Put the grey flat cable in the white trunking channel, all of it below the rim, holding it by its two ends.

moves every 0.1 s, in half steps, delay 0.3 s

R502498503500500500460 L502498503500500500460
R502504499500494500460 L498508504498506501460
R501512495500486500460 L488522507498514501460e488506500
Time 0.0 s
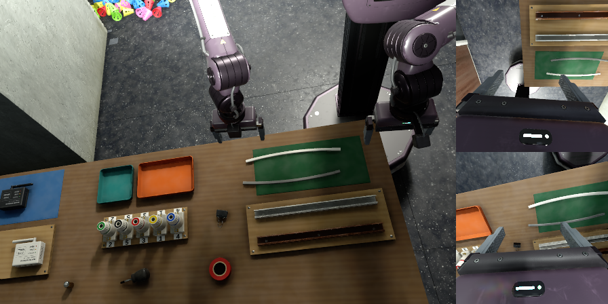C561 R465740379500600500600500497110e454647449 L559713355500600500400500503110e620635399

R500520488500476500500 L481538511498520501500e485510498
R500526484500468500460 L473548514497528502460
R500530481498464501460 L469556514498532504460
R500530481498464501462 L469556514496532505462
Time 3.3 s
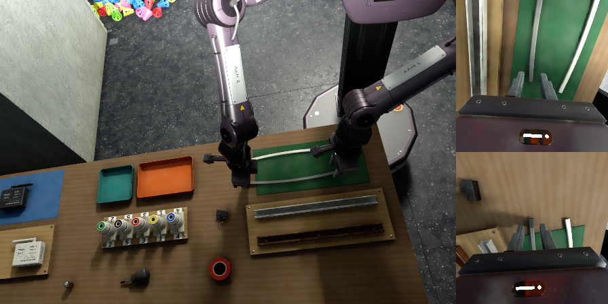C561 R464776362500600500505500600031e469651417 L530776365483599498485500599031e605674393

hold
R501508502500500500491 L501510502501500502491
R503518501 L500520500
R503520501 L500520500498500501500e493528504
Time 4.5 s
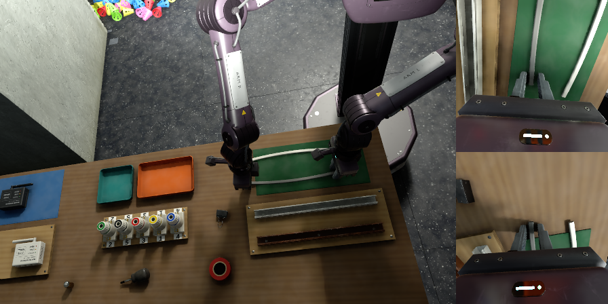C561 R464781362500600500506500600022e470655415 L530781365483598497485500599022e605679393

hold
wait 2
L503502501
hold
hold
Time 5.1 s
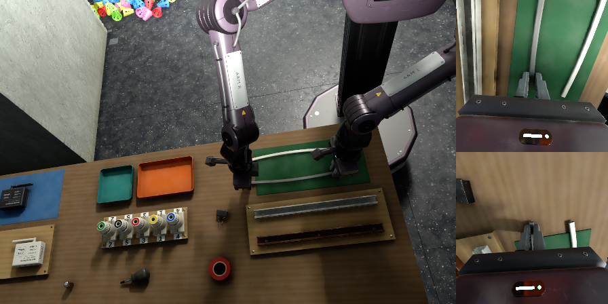C561 R464781362500600500506500600004e470655415 L530781365483598497485500599006e605679393

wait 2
R505478497495498503500 L505484497496500498500
R512456488487496506500 L511464491491500494500
R522442475479496508500 L522450478489502490500
R532442464476494510500 L532448464487502489500
R542454449472494512500e513476499 L541458452484502489500
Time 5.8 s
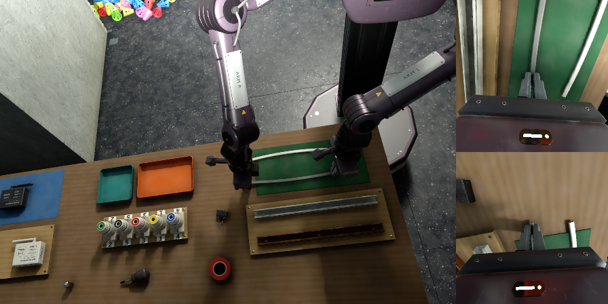C561 R464779361498600497506503600004e469651418 L531778364484599495485502599004e605676393

R547470439471494510500e521486485 L546474444483504487500
R550484435473494509500e517506478 L547488439485502486500
R547494439475494508500e508524479 L546496442486502488500e496510500
R537500452479496508500e506526480 L537502457488502491500e502522499
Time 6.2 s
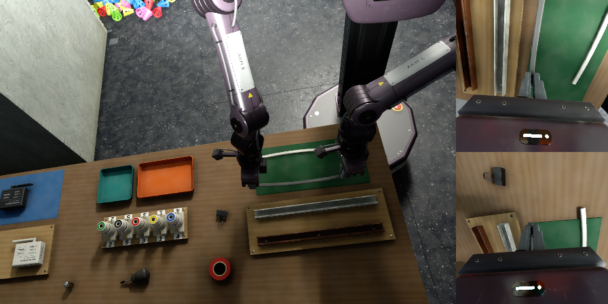C561 R471768352490597477500523597004e471645419 L538769355493599485487514598004e606669393

R527498467484498505500e504516488 L526502470491502494500e500524500
R517498485e509508488 L517500485495500496500
hold
hold
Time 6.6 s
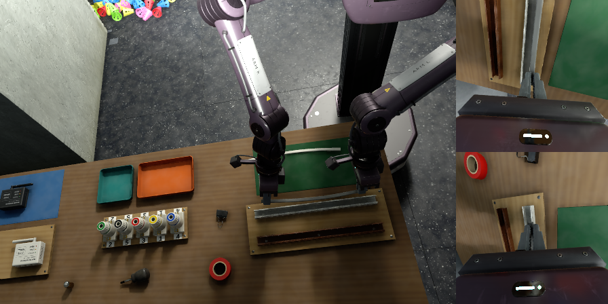C561 R480767339485591461495539592004e473649415 L546768343501597475491525596004e607671392

hold
hold
hold
hold
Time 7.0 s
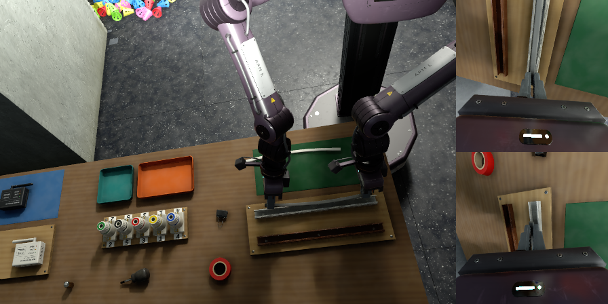C561 R481767338485590459495541591004e473649414 L547769342502597474491526596004e607672392

R503498501 L502500503
hold
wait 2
R503506501 L503506501
R502514496498498501500 L502514496
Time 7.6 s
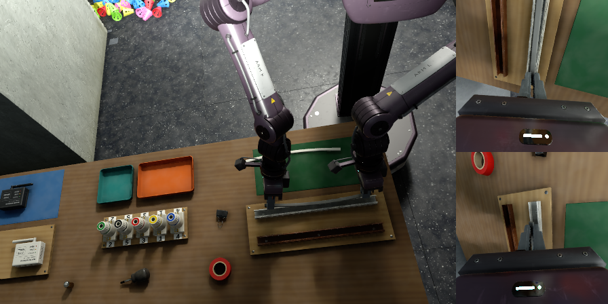C561 R481767337484590459495540591004e473649414 L547769342502597474491526596004e607672392

R502516496 L502518496
R503514498 L503516498
R503510498 L503510501
R502506499499500498510 L503506501500500500510
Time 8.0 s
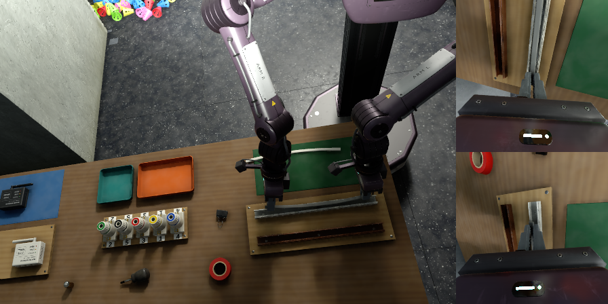C561 R481770336484590459493541591004e474651413 L548772341502597474491526596004e606674393

R502502503500500500509 L502502503500500500509
R502498503 L502500503
hold
hold
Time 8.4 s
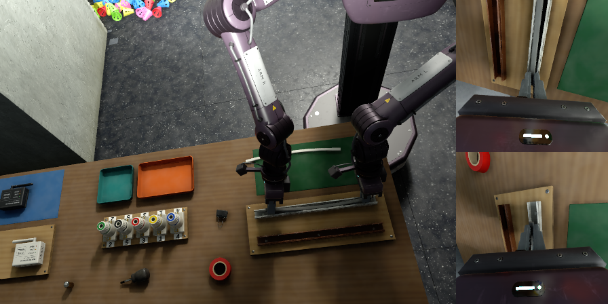C561 R481773336485590458494541591004e475652412 L548774340502597474491526596004e605675393

hold
hold
hold
R504480507 L503478505
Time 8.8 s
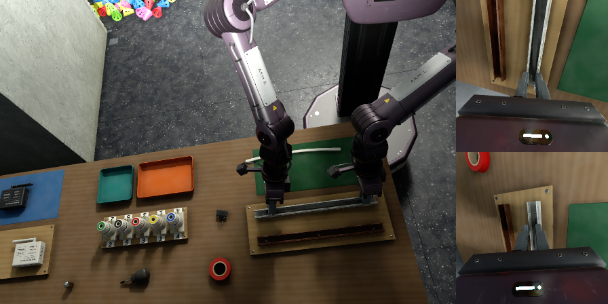C561 R481772336484590459494541591013e475652411 L547774340502597474491526596013e605675393

R507458515500500500537 L502456511500500500537
R509432523 L502432515
R509418527e476464542 L502416520
R510422524e471476545 L503418517
R508436521e480486533 L502434515
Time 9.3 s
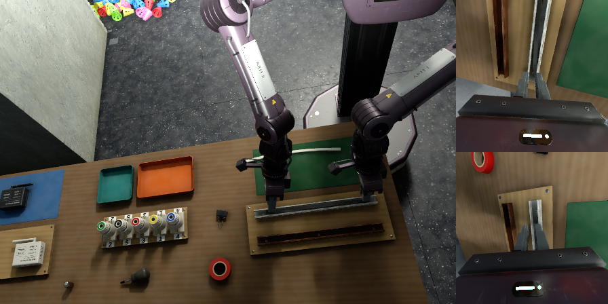C561 R482764338484590459494541591013e473647416 L547765342502597474491526596020e607670392

R506454513e492486521 L501456509
R505472509e499488510 L501474506
R503488505 L502486503
hold
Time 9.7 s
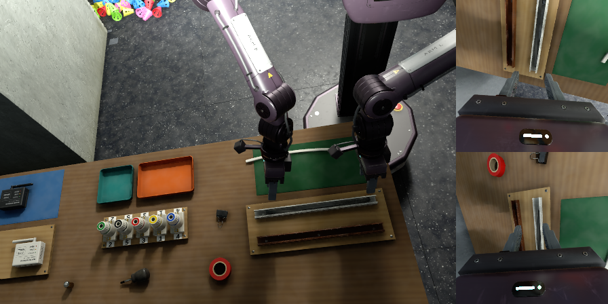C561 R484751342485590458494541591048e468643424 L547751345502597474491526596050e610662392

hold
hold
R502496503
hold
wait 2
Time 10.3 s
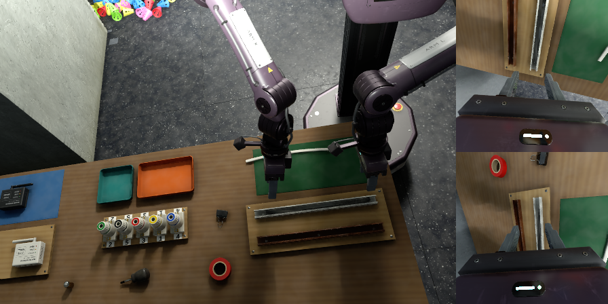C561 R484749343484590459494541591050e467641426 L547749345502597474491526596050e610660392

hold
hold
hold
hold
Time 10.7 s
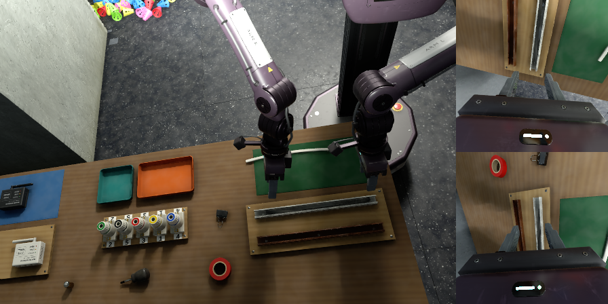C561 R484749343484590459494541591050e467641426 L547749345502597474491526596050e610660392

hold
hold
hold
hold
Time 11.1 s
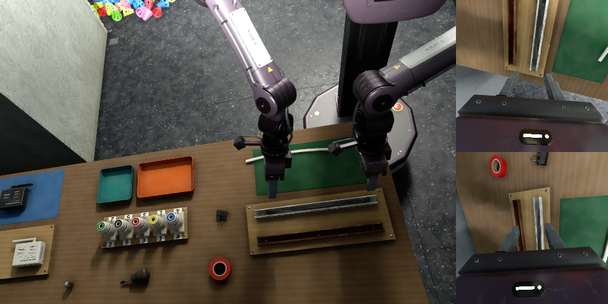C561 R484749343484590459494541591050e467641426 L547749345502597474491526596050e610660392

done
